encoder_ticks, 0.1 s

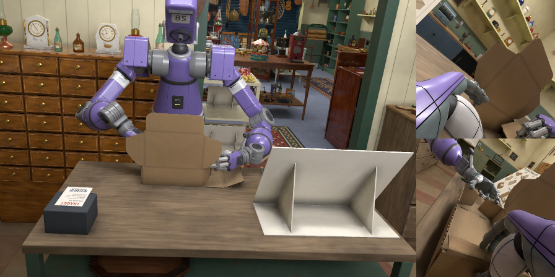R joints 50 37 -27 107 77 -73 -38, 460 -95 62, 5 18 -98, 28 94 19, 41, tips 15 19 125, 23 73 126, 6 76 125, -10 40 65. L joints 25 43 -20 96 139 -37 -18, 461 126 80, -3 -100 -8, -100 4 -8, 77, tips 18 -1 125, 23 -91 125, 8 -95 125, -10 -41 66. Torso joints 447. Base. Camera 1776 22 630, -94 7 -33, 5 100 7
2620,2470,1741,3269,2919,1218,1611,41,15,19,125,23,73,126,6,76,125,-10,40,65,2334,2533,1825,3137,3634,1624,1838,77,18,-1,125,23,-91,125,8,-95,125,-10,-41,66,447,0,0,2048

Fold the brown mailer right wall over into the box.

2621,2469,1740,3268,2918,1217,1611,39,15,21,125,23,73,126,6,75,125,-10,40,65,2333,2532,1823,3132,3632,1623,1838,52,16,-21,125,23,-82,126,6,-85,125,-10,-41,63,446,0,0,2048
